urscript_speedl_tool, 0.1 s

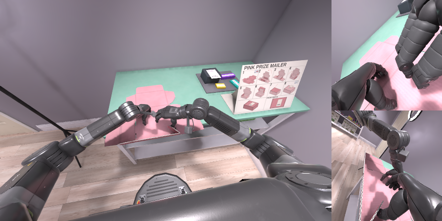R -4 518 320, -23 97 7, -92 -24 30, 68, tips 14 5 124, 21 88 125, 4 88 125, -12 89 122, -28 90 109. L -114 573 394, 5 100 0, -17 1 -99, 75, tips 14 -2 124, 21 -90 126, 4 -95 124, -12 -93 122, -28 -94 108. Base. Head -10 50. Camera 1390, 0 79 62, 100 0 0

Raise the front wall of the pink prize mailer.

speedl(in_tool([0.007, 0.003, 0.003, 0.00, 0.01, -0.03]), a=5) # right
rq_move(82) # right
set_thumb([0.000, 0.000, 0.000]) # right
set_index([0.000, 0.000, 0.000]) # right
set_middle([0.000, 0.000, 0.000]) # right
set_ring([0.000, 0.000, 0.000]) # right
set_little([0.000, 0.000, 0.000]) # right
speedl(in_tool([0.000, 0.000, 0.000, 0.00, 0.00, 0.00]), a=5) # left
rq_move(61) # left
set_thumb([0.000, 0.000, 0.000]) # left
set_index([0.000, 0.000, 0.000]) # left
set_middle([0.000, -0.010, -0.002]) # left
set_ring([0.000, 0.000, 0.000]) # left
set_little([0.000, 0.000, 0.000]) # left
set_base([0.000, 0.000, 0.00])
set_head([0.00, 0.00])
